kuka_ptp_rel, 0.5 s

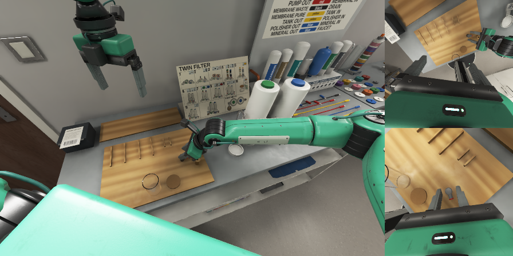R joints 86 12 -105 106 -103 41 7, 452 162 67, 0 57 -82, 100 2 1, 36. L joints -10 129 33 123 133 -84 46, 403 300 384, 0 0 -100, 0 -100 0, 110. Torso joints 663. Base. Head 17 47. Camera 131 25 594, 65 20 -73, 29 -96 0

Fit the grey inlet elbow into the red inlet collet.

R: PTP_REL {A1 -2.73, A2 -0.97, A3 -1.41, A4 -1.87, A5 -2.28, A6 -1.27, A7 -0.68}
